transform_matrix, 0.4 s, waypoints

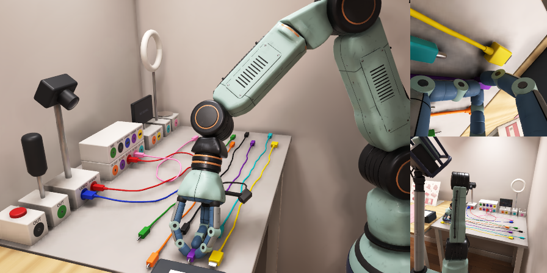R 354 319 12, -1 54 -84, -2 84 54, 5, tips 0 -7 131, 12 4 145, -12 4 146. Base. Camera 149 843 446, 30 -89 -35, -95 -32 -2
matrix: -1.000 -0.016 -0.014 0.354 -0.021 0.841 0.541 0.319 0.004 0.542 -0.841 0.012; gripper: 0.005; thumb: 0.000 -0.007 0.131; index: 0.012 0.004 0.145; middle: -0.012 0.004 0.146
base: 0.000 0.000 0.000

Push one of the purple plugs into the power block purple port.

matrix: -0.993 0.098 0.060 0.355 0.115 0.840 0.531 0.314 0.002 0.534 -0.845 0.031; gripper: 0.000; thumb: 0.000 -0.005 0.131; index: -0.008 -0.004 0.133; middle: 0.008 -0.003 0.134
